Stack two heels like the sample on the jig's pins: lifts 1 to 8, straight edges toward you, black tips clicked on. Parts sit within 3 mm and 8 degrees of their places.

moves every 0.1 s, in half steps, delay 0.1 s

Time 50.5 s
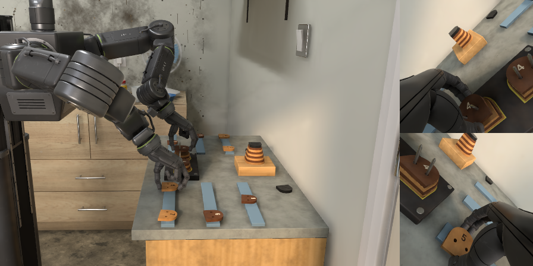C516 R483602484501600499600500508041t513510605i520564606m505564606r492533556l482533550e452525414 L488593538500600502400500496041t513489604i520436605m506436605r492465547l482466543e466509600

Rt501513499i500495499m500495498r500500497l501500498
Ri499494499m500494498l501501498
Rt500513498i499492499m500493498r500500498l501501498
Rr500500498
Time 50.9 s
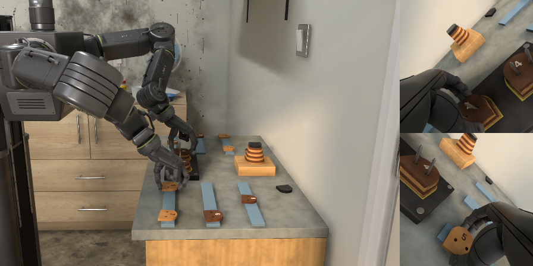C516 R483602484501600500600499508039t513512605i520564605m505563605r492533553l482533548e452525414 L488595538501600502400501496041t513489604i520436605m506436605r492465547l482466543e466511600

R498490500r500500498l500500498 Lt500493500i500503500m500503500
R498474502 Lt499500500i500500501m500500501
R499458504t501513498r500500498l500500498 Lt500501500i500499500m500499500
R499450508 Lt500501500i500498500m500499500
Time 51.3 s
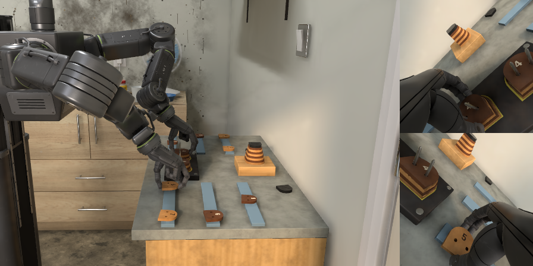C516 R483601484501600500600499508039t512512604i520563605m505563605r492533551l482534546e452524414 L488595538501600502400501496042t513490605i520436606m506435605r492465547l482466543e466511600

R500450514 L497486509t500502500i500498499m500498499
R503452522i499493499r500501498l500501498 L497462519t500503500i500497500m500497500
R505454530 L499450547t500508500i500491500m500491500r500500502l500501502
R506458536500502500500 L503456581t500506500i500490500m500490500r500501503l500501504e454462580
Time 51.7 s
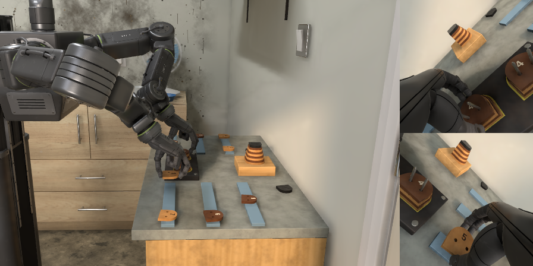C516 R483593486501600500600499508039t512512604i520563605m505563605r492534549l482534544e452521414 L488594539500600502400500496047t513492604i520433605m506433605r492465547l482466543e465510601

R504460540 L515472607r500499504l500501504e441470599
R507462543t502513498r500501499e532472537 L533488618r500501505e432496610
R507464543e533466543 L551496619e429530611
R507468543500502500500e534458549 L563502616500500500500l500500501e428556605
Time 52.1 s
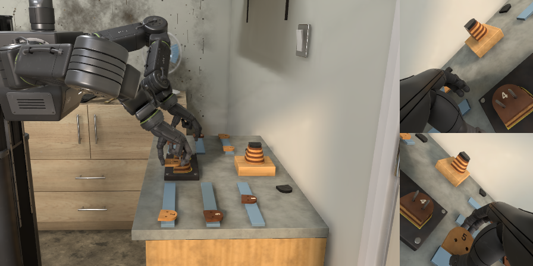C516 R484587492501600500600499507039t513512604i520564605m505563605r492535547l482535543e456517419 L490588553500600502400501496062t513498605i520423605m506423605r492466552l482467548e457505616

R507472545e533452555 L571506616r500500502l500500501e432556592
R508476547e534448561 L573508616500502500500l500500501e438544569
R508482549e532454564 L575508616l501500501e444538554
R508486551e529462566 L575506614l501500501
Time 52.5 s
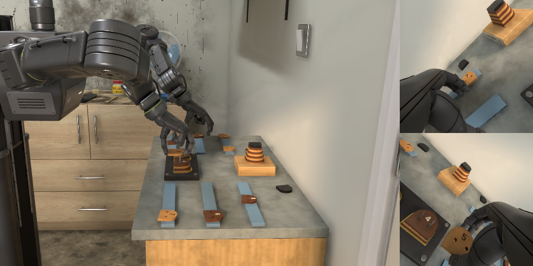C516 R486582499500600500600500506039t513512604i520564605m505563605r492535547l482535543e461510427 L502589571500600502400500496063t513499604i520423605m506423605r492467555l482467549e446513631

R510492551500502500500e527462571 L575506614500500498500
R510494551e525470567 L576506611l500500501
R510502547e524484561 L574506610498500498500
R507512543 L572508606e500516502
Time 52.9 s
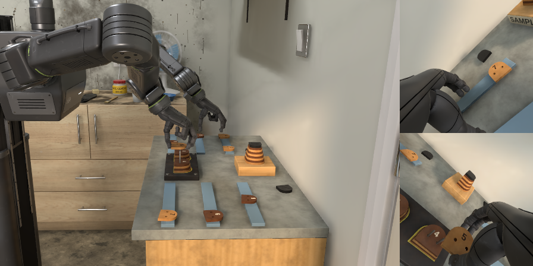C516 R488581507500600499600500505039t513512604i520564605m505563605r492535547l482535543e466504438 L514590590499600501400499497063t513499604i520423605m506423605r492466556l482467550e440516636

R505522532 L563512591500502498500e504524499
R503524520 L548520571e508530497
R499520508 L532520546e509522494
hold
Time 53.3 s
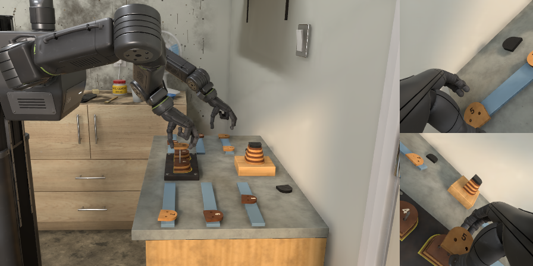C516 R489583513500600499600500505039t513512604i520564605m505563605r492535547l482535543e469504445 L524592604499600500400499498063t513499604i520423605m506423605r492466556l482467550e440519637

Rt500513498r499501500 L507504507
hold
R498500498
L498500498
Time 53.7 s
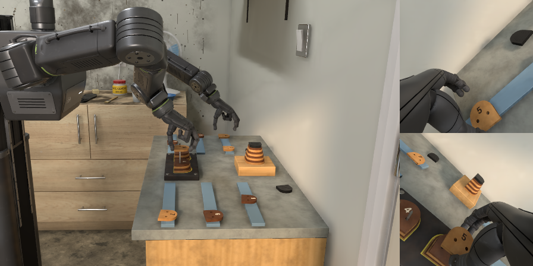C516 R489585514500600499600500505039t513512604i520564605m505563605r491536547l482535543e470505446 L527594608500600500400500498063t513499604i520423605m506423605r492466556l482467550e440520637

R498500498500502500500
hold
L497498496
L497498494
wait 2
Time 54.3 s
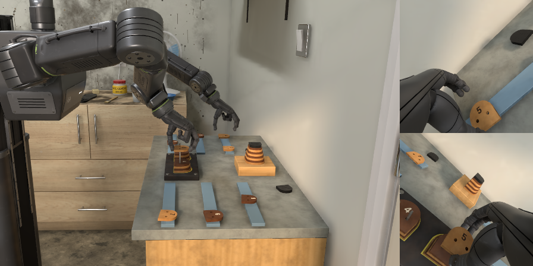C516 R489585514500600499600500504039t513512604i520564605m505563605r491536547l482535543e470506446 L527595608500600500400500498063t513499604i520423605m506423605r492466556l482467550e440520637

hold
hold
R499500496502498498500 L496516499t500495500i500505500m500505500
R499502496504498497500 L494534499498500500500
R499508496 L494540499t500495500i500505500m500505500
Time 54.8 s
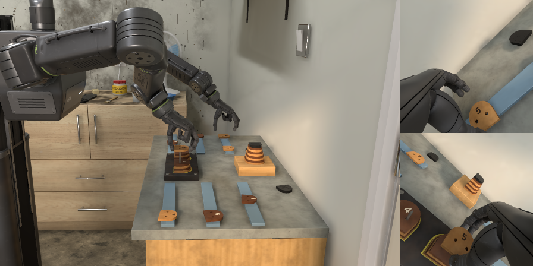C516 R489585514501600499600499504039t513512604i520564605m505563605r491536547l482535543e470506446 L527595608500600500400500498061t513498604i520424605m506424605r492466556l482467550e440521636

R499512496 L496536499t500495500i500505500m500505500
R498514498 L496522499t500495500i500505500m500505500
R498516498 Lt500496500i500505500m500505500
R498522498 L498502498t500496500i500505500m500505500
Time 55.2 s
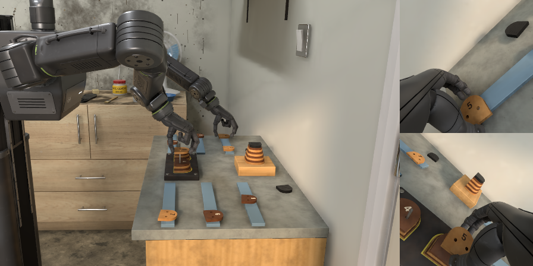C516 R489586513501600501600499505039t513512604i520564605m505563605r491536547l482535543e470507445 L526601608500600500400500498049t513492605i520431605m506430605r492466556l482467550e441524636

R498528498 Lt500496500i500505500m500505500
R498532498 Lt499500500i500505500m500505500
R498532498 Lt500498500i500501500m500501500
R498524498 Lt501492499i500502499m500501499r500500499l500500499
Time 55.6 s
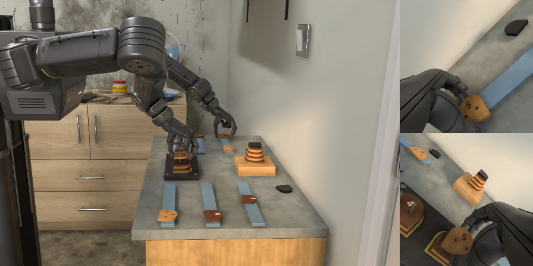C516 R489591513501600501600499505039t513512604i520564605m505563605r491536547l482535543e471510446 L526602608500600499400500498041t513489605i520436605m506436605r492466556l482467550e441524636

Lt501486498i499503499m500503499r500500497l500500498
Li499504499m499504499l501500498
Lt501487499i499507500m499507499r500500497l501500498
Lt501488499l501500498
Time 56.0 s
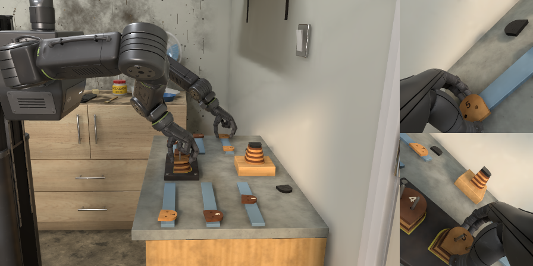C516 R489594513502600501600498505038t513512604i520564605m505563605r491536547l482535543e471513446 L526602608500600499400500498039t513487604i520436605m505435605r492466553l482467548e441524636

Lr500500498l500500498
Lr500500498l500500498
Rt500510499i500495499m500495499 L498496498
R498502498t500503500i500498500m500498500 L498480498t500487498r500500498l500499498
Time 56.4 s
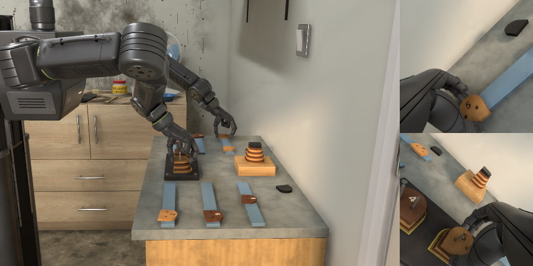C516 R489594513502600501600498505038t513512604i520564605m505563605r491536547l482535543e471513446 L526602608500600499400500498039t513487605i520436606m505436605r492467550l482467546e441524636

Rt500499500i500501500m500501500 L495460493
Rt500499500i500502500 L481442467
R497496496t500499500i500502500m500502500 L464436437r499499499l500499499e487470508
R498474486t500498500i500502500m500502500e492478485 L449442409e494472503
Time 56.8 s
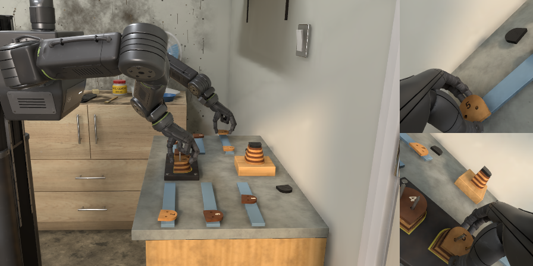C516 R489594514501600501600499505042t513510604i520565605m505564605r491536547l482535543e471513446 L525596606500600499400500498039t512487605i520436606m505436605r492467549l482466544e440522637

R499454470t500495500i500506500m500507500r500499501l500500501e480462465 L441456394e506478497
R504452435t500492500i500510500m500510500r500498503l501498502e463458431 L435464385e515486492
R511464401t500494500r500499505l500498504e445470399 L432470381m501506498r500499499l500499499e522488484
R519482379500498502500t500497500m500505500r500499503l500499503e429496374 L432472379500498500500e529490477
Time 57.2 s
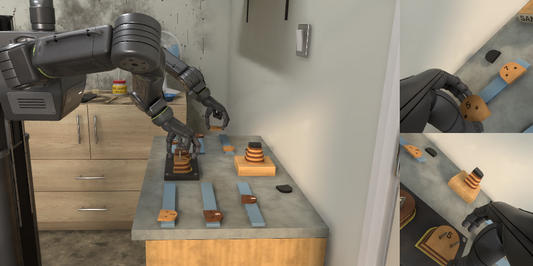C516 R489589509501600501600498505053t513505605i520572605m505571605r491535548l482534544e469508441 L517589592500600500400500498039t512487605i520436606m505436605r491466548l482465544e439518637

R528494372500496502500r500500502l500500502e415530362 L432472377e539488467
R536504371500494500500r500500502l501500501e403558364 L432472379e546488460
R542510368498492500500l501500501e400560378 L432472379e551486451
R544512367498492498500r500500502l500500501e399552399 L432474379e556486444
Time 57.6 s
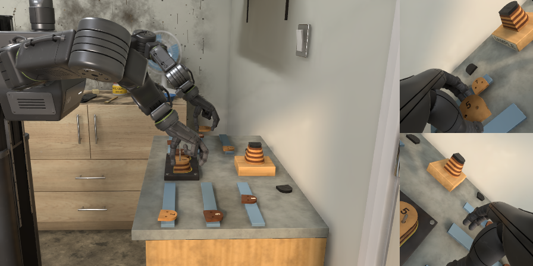C516 R494587488500600502600499508061t513502605i520576605m505576605r491534553l482533547e456511420 L505584570501600500400501497039t512487605i520436606m506436605r491465547l482464543e444516633

R546512367498492498500r500500502l500500501e404540418 L432474381e562484429
R544512369l500500501 L432480381e565464415
R544510371500494498500r500500502l500500501 L433486383e566444394
R543512376500492500500l500500501e435522462 L441502398e559440387
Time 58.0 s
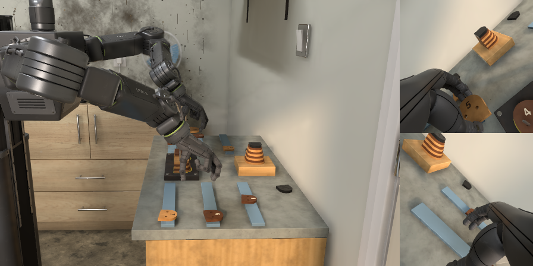C516 R502589466500600501599500512061t513502605i520576605m505576605r491534555l482533549e440518405 L495581551500600500400500497039t512487605i520436606m506436605r491465547l482464543e454513623

R542514382498492498500l501500501 L451514419e546444395
R533520404498492498500 L467522448e530462420
R524524431498494498500 L482524477e516474451
R512518462
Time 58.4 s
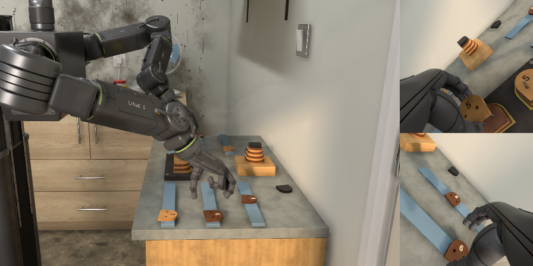C516 R508592448500600501599500517061t513502605i520576605m505576605r491534556l482533550e431521400 L488583538500600500400500497039t512487605i520436606m506436605r491465547l482464543e462505606

R505510483 L496508501
hold
hold
hold
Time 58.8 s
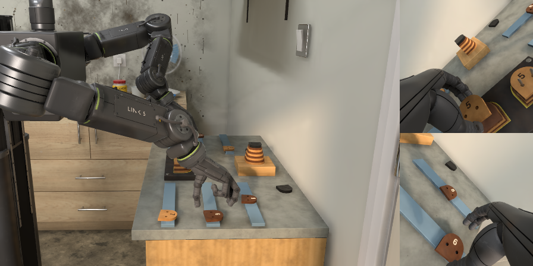C516 R510594445501600500598499518061t513502605i520576605m505576605r491534556l482533550e430522400 L487584537500600500400500497039t512487605i520436606m506436605r491465547l482464543e463503603

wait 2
R498498502500498500500 L498500502t502487498i499507498m499506499r500499500
R497498505 L499500504
L499500506
hold
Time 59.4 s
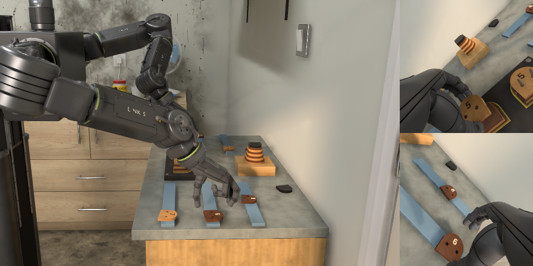C516 R510595445500600500598499518061t513502605i520576605m505576605r491534556l482533550e430522400 L487585537500600500400500497039t513487605i520437605m505436605r492464547l482464543e463503603

hold
L498498502
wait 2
R500518500500504500500t500505500i500495500m500495500 L498500500502498502500
R502536498500508500500 L498504500507498503500t500487498
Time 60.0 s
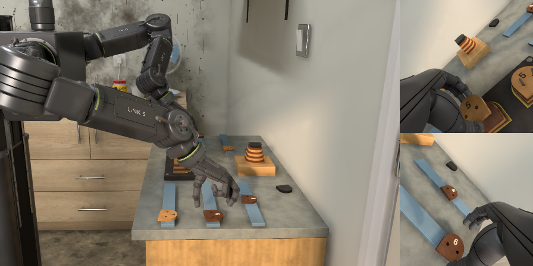C516 R510595445500600500598499518061t513502605i520576605m505576605r491534556l482533550e430522400 L488584538500600500400500497039t513487605i520436605m505436605r492464547l482464543e463503603

R500542498500508500500i500495500m500495500 L498508500
R500538500t500504500i500495500m500495500 L500512500504500501500
R498522500t500504500i500495500m500495500 L498514502
Rt500504500i500495500m500495500 L498518502
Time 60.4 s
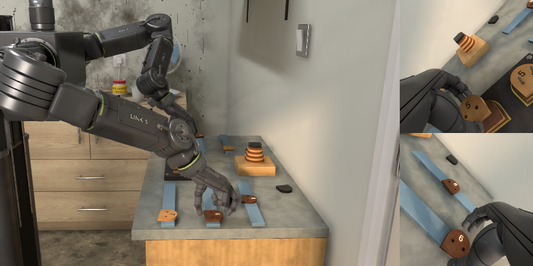C516 R510600444500600500599500515050t513508605i520570605m505570605r491534556l482533550e432524400 L488586538499600503400499496039t513487605i520436605m505436605r492464547l482464543e464503602

Rt500504500i500495500m500495500 L496522503
Rt500504500i500495500m500495500 L496528501
R498500502t500504500i500495500m500495500 L498532500
Rt500501500i500499500m499500500 L498532500
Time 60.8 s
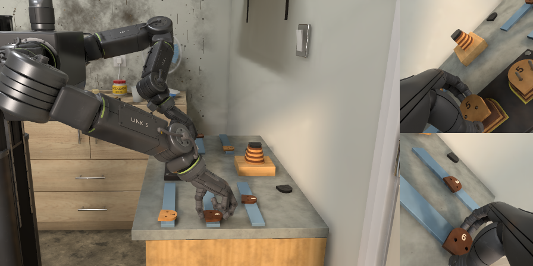C516 R510602444500600500599499515039t513512605i520564605m505564605r491534556l482533550e432524401 L488589538499600503400499496039t513487605i520436605m505436605r492464547l482464543e465506601

Rt500506499i499498499m500499499r500500499 L498524502
Rt501511499i499496499m500497499r500500497l500500498
Rt501513498i499494499m500495499
Lt499487498i500506499
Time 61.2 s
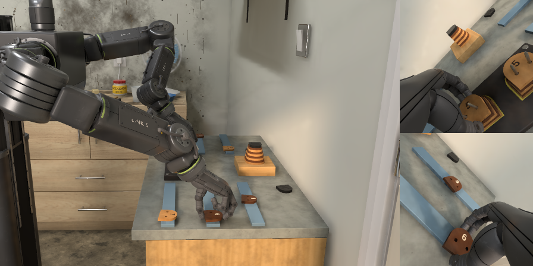C516 R510602445500600500599500515038t513513604i520563605m505563605r491534555l482533549e433524401 L488593538499600503400499496039t513487605i520436605m505436605r492464547l482464543e466509600

Rt501512498i500493499m500493499r500500498l501500498
Rr500500498
R498488502r500500498l501500498 Lt500494499i500503499m500503499
R496470503 L498502502t501500500i499500500m500501500
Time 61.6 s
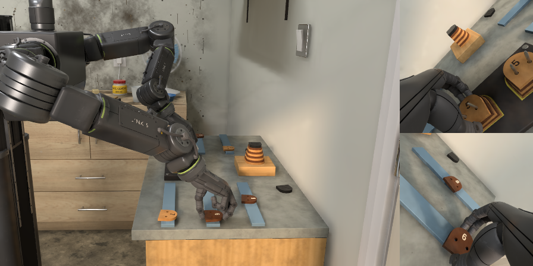C516 R510602445500600500599500515037t513513604i520563605m505562605r492534552l483533546e433524401 L488593538499600503400499496039t511487605i520437605m505436605r492464547l482464543e466509600

R493450517498502500500i499493499m500494498r500500498l500500498 Lt501501500i500499500m500499500
R485438545 Lt501501500i500498500m500498500
R477438574500504500500 L497486509t500501500i500497500m500497500e496484501
R469448596500504500500t500513498r500501498l500501499 L497462519t500502500i500497500m500497500
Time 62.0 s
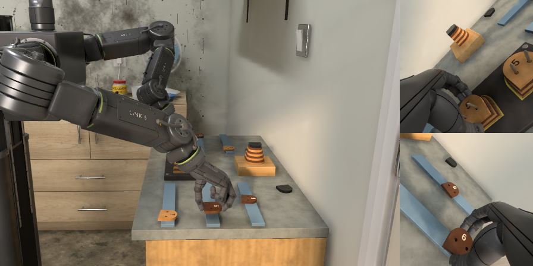C516 R509596447500600500599500514037t513513604i520562605m505562605r492534550l482533544e431523400 L488594538499600503400499496042t512489605i520435605m505435605r492464547l482464543e466509600

R465460609500504500500 L497450547t500507500i500492500m500492500r500500501l500502502
R461468613500504500500e556486534 L499456581t500508500i500491500m500491500r500502505l500501502
R462470617500504500500e565484540 L504474613t500505500r500501504l500501503e436478607
R462470617500504500500e571482549 L510490628500496500500e426504621
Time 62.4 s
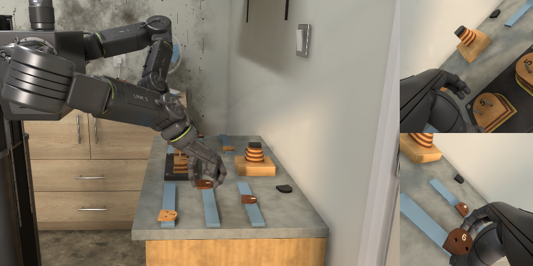C516 R504589463500600500599500511037t512513604i520562605m505562605r492534548l482534543e437521403 L488588544499600503400499496056t512495605i520427605m505427605r492465549l481466544e462504607

R462470617500504500500e576484557 L519500633498494500500r500500502l501502503e415536627
R462472615500504500500t501513498r500501499l500501499e577484565 L525508634498492500500l501501503e405564629
R462472615500504500500e579486575 L530512635498492498500r500500502l501501502e397578618
R462474617500504500500e581474588 L530514637500492498500r500500502l500500502e398570599
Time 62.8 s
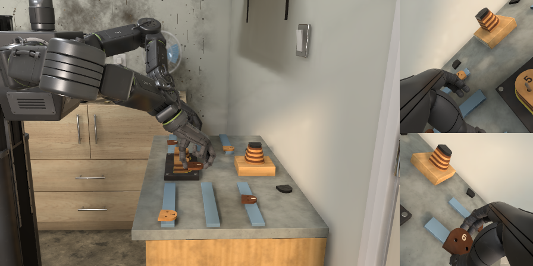C516 R499584481500600499600500509037t512513604i520562605m505562605r492535548l482534543e449518411 L491587564499600502400499494061t512497605i520424605m505424605r492466553l482467548e449508627

R460478618502504500500e582452606 L530514639500492498500
R460482618500504500500e577430625 L532512637500492498500r500500501e411538563
R463494609500504500500e566424635 L531514633500492498500r500501501l500500501e421534549
R468508594500504500500e553440629 L530514627500492498500
